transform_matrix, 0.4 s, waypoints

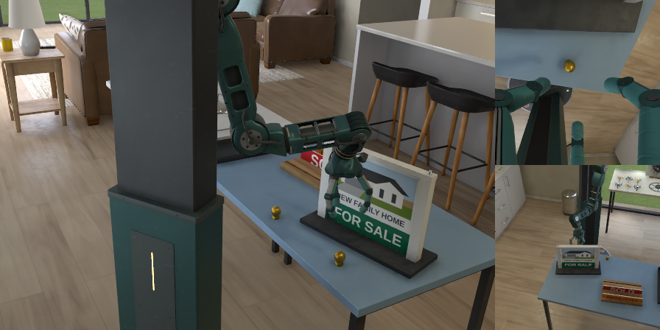R 303 -277 181, -11 -15 -98, -72 -67 18, 80, tips 0 -49 152, 42 24 152, -41 24 152. Base. Camera -979 -642 890, 81 42 -41, 47 -88 3
matrix: 0.685 -0.720 -0.107 0.303 -0.727 -0.669 -0.152 -0.277 0.038 0.182 -0.983 0.181; gripper: 0.080; thumb: 0.000 -0.049 0.152; index: 0.042 0.024 0.152; middle: -0.041 0.024 0.152
base: 0.000 0.000 0.000

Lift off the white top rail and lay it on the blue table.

matrix: 0.251 -0.966 -0.064 0.356 -0.967 -0.248 -0.058 -0.284 0.040 0.077 -0.996 0.314; index: 0.041 0.024 0.153
